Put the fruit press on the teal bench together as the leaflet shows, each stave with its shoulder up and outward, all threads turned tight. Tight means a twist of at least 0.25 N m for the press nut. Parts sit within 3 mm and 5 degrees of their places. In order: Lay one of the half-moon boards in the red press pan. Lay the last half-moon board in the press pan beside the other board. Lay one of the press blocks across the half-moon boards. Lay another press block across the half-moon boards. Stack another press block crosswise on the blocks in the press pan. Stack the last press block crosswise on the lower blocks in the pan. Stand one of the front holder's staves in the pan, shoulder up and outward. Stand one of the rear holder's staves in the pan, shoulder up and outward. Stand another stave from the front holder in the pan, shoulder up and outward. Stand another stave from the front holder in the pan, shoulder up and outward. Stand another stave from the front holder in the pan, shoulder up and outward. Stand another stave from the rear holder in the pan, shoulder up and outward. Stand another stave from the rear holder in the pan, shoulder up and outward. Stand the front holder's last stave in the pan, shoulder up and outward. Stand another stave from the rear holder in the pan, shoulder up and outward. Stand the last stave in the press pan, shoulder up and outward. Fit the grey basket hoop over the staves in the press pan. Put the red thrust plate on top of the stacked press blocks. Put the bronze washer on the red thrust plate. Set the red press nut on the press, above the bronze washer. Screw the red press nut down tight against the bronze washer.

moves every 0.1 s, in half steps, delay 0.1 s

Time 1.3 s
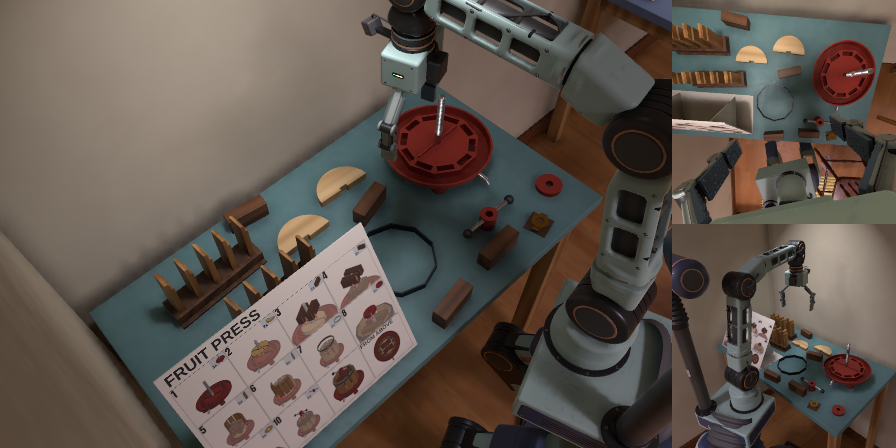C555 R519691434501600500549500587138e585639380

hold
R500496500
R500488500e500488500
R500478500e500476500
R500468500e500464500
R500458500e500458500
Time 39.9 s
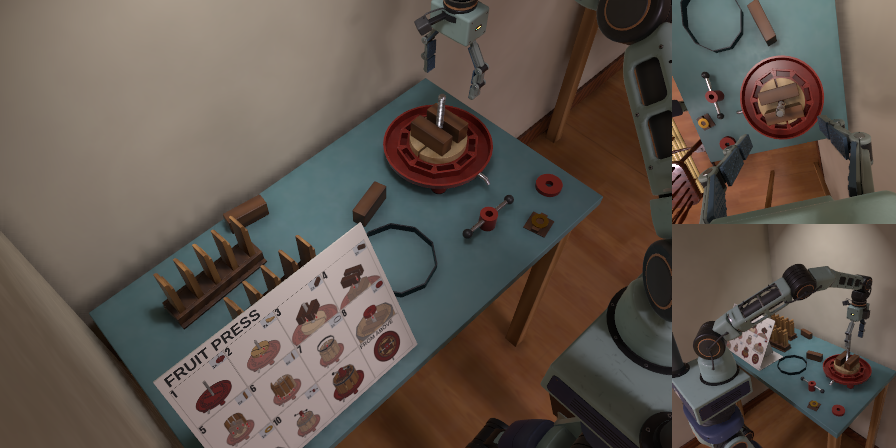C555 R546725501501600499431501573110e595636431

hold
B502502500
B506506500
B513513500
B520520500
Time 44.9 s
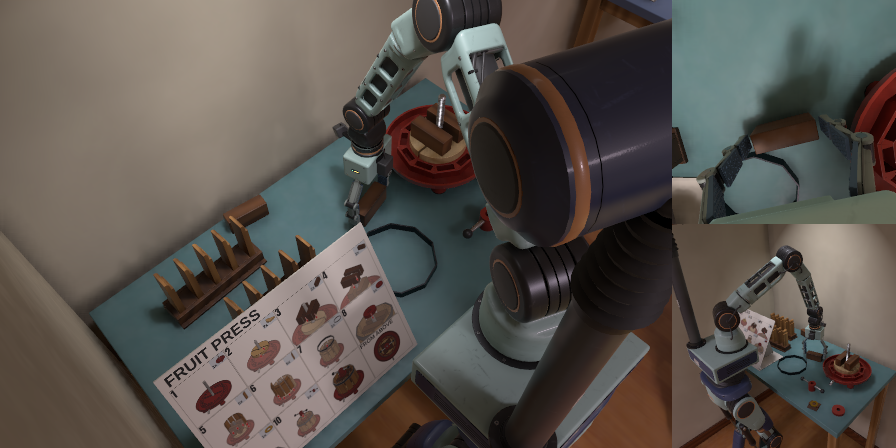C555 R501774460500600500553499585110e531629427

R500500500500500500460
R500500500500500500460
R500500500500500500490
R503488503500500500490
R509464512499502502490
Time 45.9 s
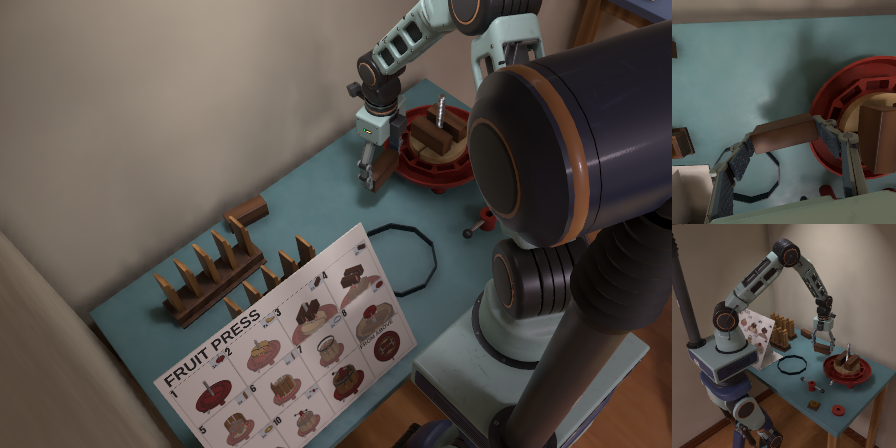C555 R510755472500600500559500581095e542622424

R556420583500512500500
R561440587500514500500
R567458598500516500500
R569480592500516500500
R566496576502514501500
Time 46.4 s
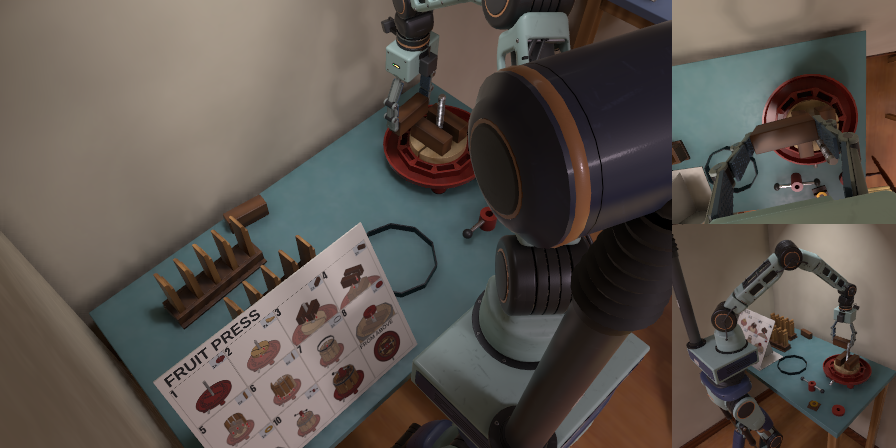C555 R526738496500600500569501572095e553622425

R553512542503508499500
R538522507503504499500
R519522488
hold
R501502498
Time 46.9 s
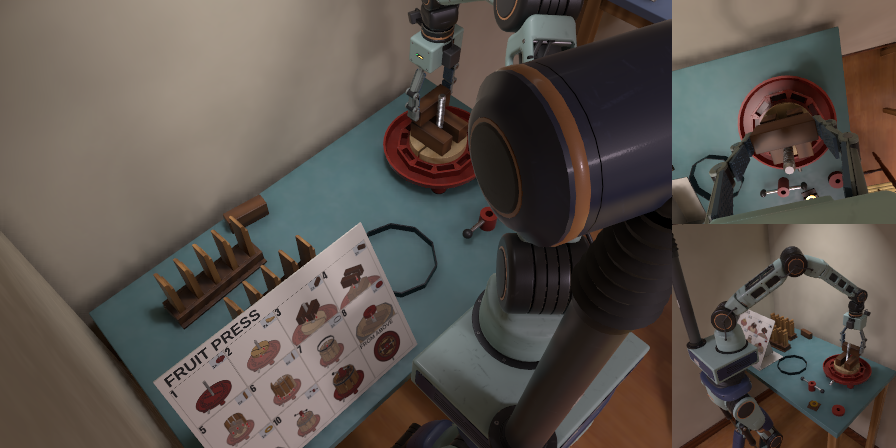C555 R537742502499600501573500568095e558627429

hold
hold
R501502496500498500500
R500504494
R501508496
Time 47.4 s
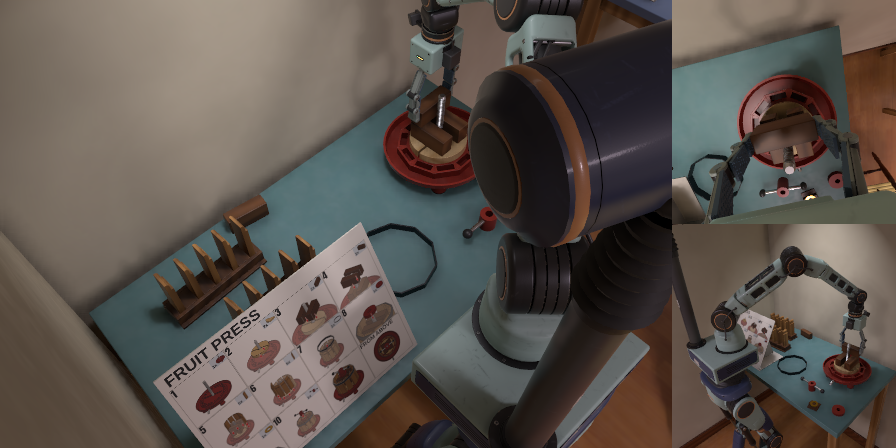C555 R537742501500600501573500569095e558627429

R500508500
R500508500
R500506500
hold
hold
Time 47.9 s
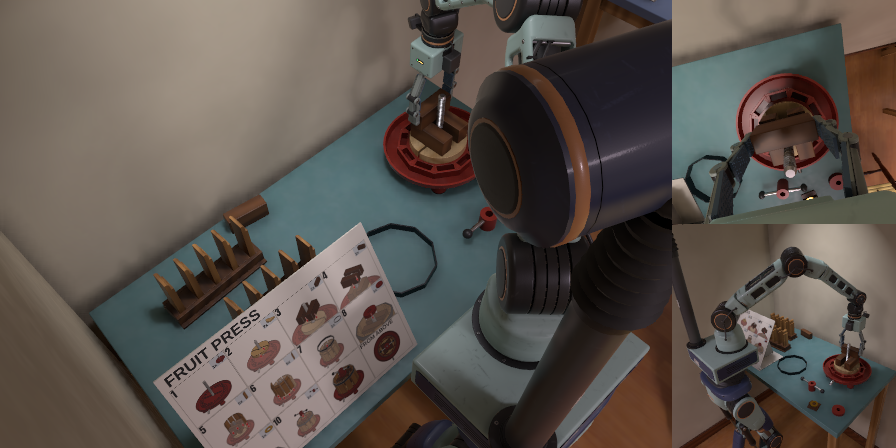C555 R537744501500600501573500569095e558628430

R500504500500500500515
hold
hold
hold
hold
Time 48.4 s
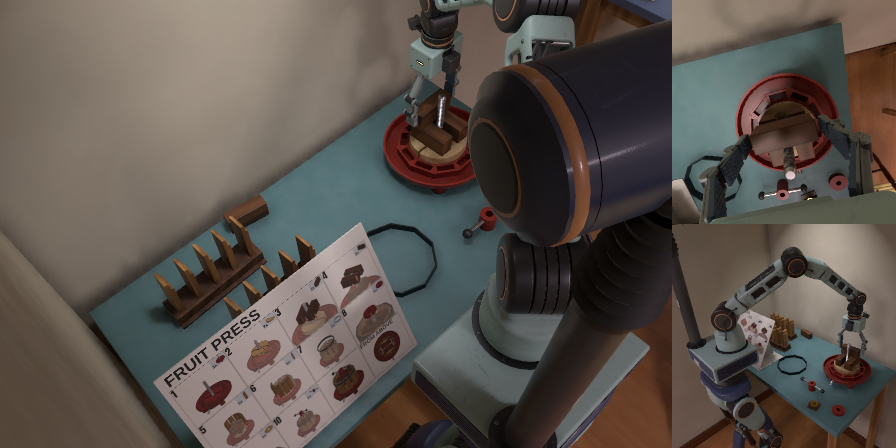C555 R537745501500600501573500569110e558628430

hold
R498484499
R496458499
R472444488
R435452473500502500500
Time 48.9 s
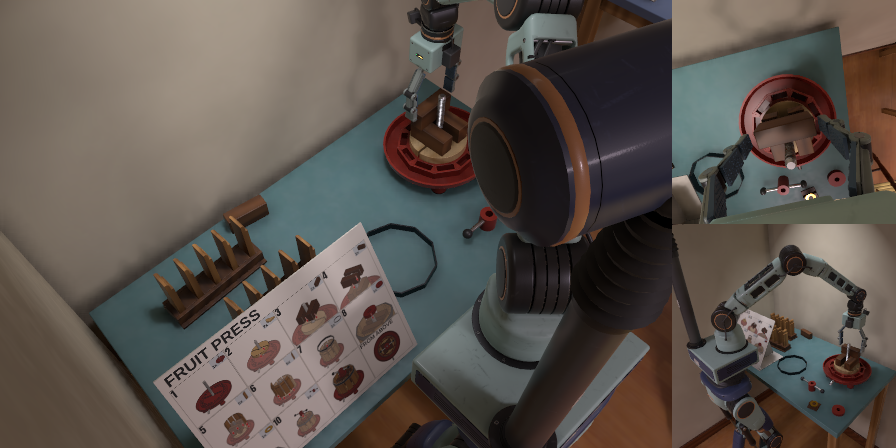C555 R536739501500600501573499569110e558626428

R400474459500504500500
R386496451498506499500
R381514447498508499500e445498493
R382528450
R383538448499506502500
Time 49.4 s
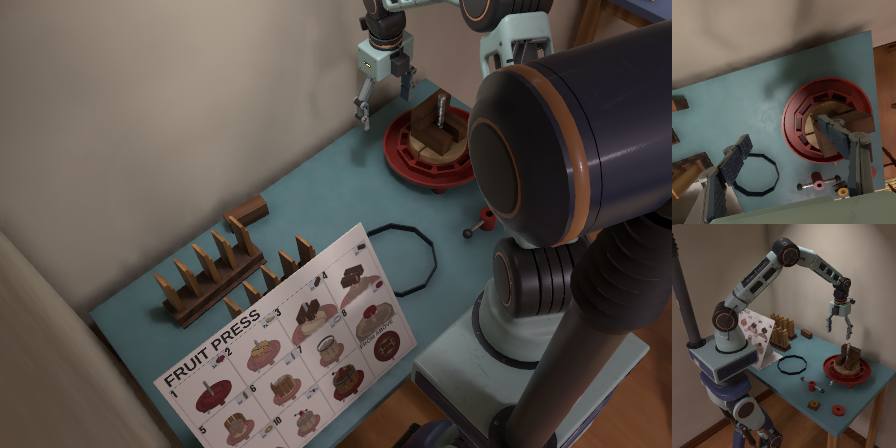C555 R508736489500600501576499565110e546620423

R384544449499506502500
R382546450499506502500
R386546451500506500500
R386544451500506500500
R384544451500506500500
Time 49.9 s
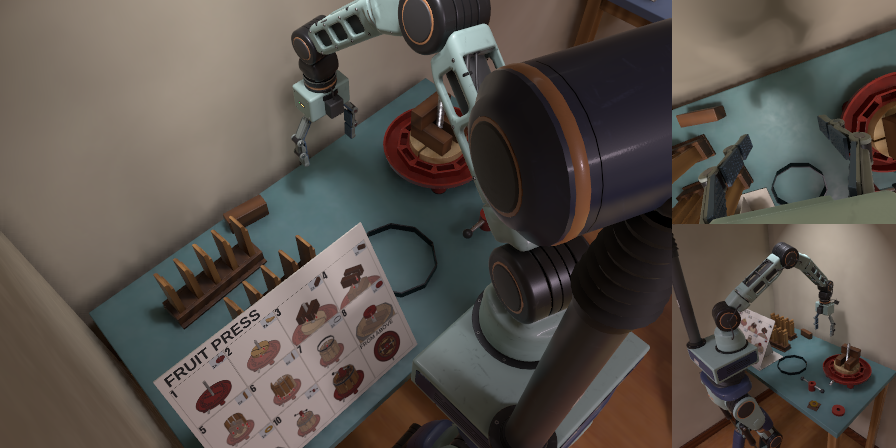C555 R476748476500600501580499561110e527627423

R386544449499506502500
R386546449499506502500
R388546452499506502500
R389544453500506500500
R403538457502506501500
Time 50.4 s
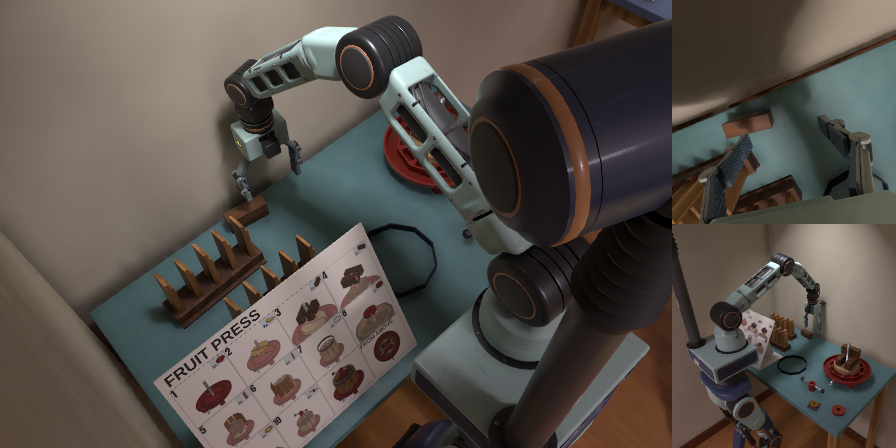C555 R446760462501600499583500556110e506640419

R428528468
R457516483501502503500
R483506494
hold
hold
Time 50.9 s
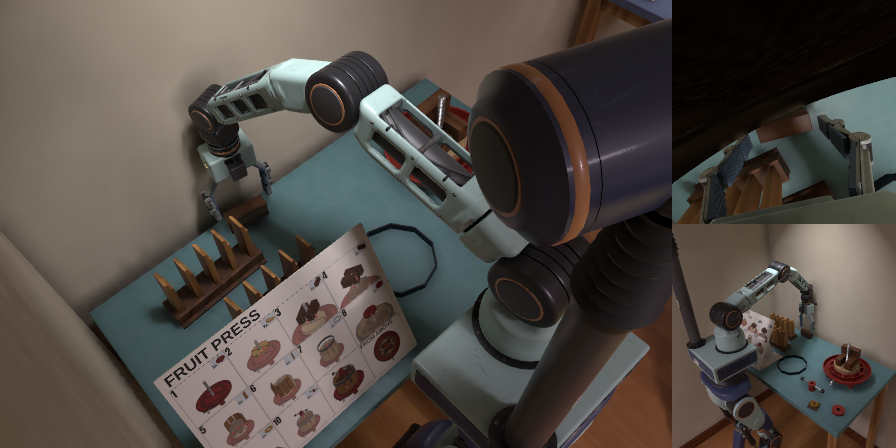C555 R432766456501600500585499553110e494651415

hold
hold
R501500503
hold
hold
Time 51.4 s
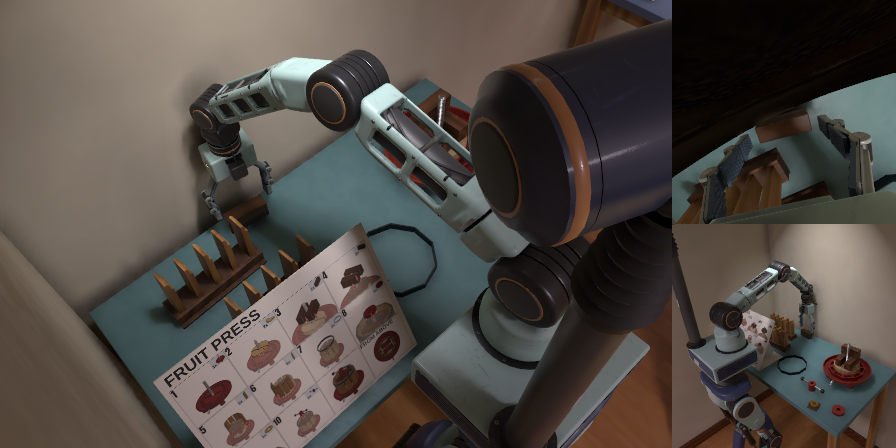C555 R432765457500600500585500553110e495651415

hold
R501518498500498500503
R499534497500498500503
R499540497500498500500
R499536497
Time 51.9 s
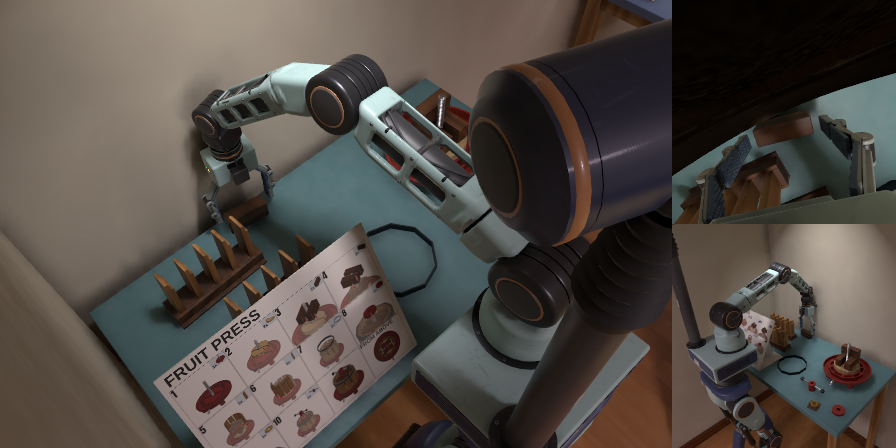C555 R432770456500600500584500554113e494653415

R500522500
hold
hold
hold
hold
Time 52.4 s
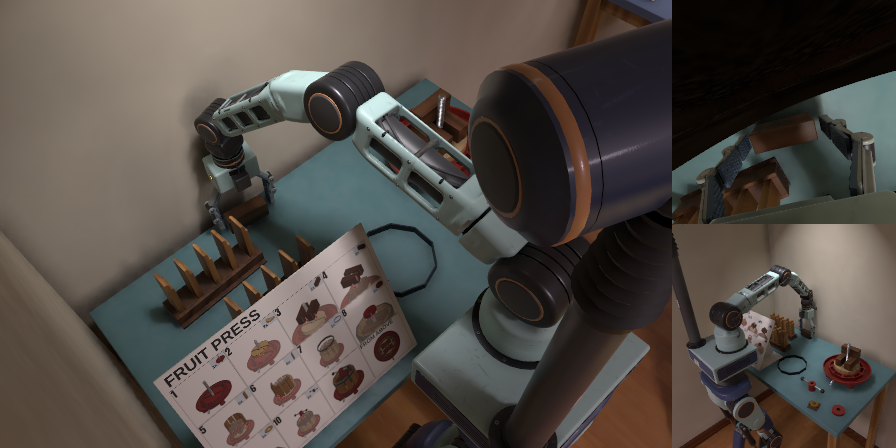C555 R432774456500600500584500555113e493657416

hold
R500500500500498500460
R500500500500498500460
R500500500500500500460
R500500500500502500460
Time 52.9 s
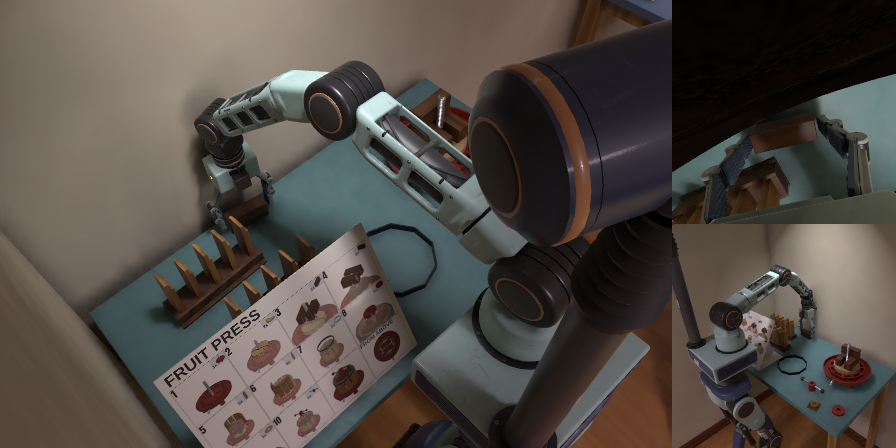C555 R432774456500600500583500555101e493656416

R500500500500500500460
R500500500500500500490
R506488502500500500490e512490508
R520468505500500500490e522468510
R548448513500498500500e536438506
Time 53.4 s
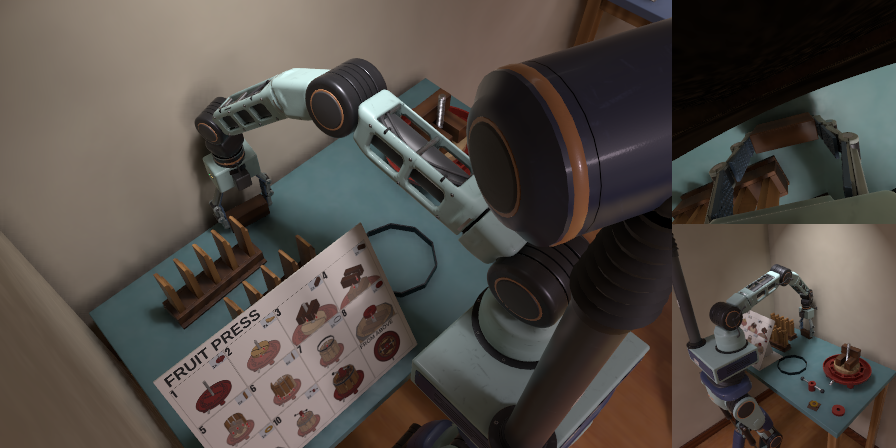C555 R433772457500600500584500555095e494656416

R582442520498496499500e557422512
R605440526498494499500
R615442530
R617442528500496500500
R617442528498494499500
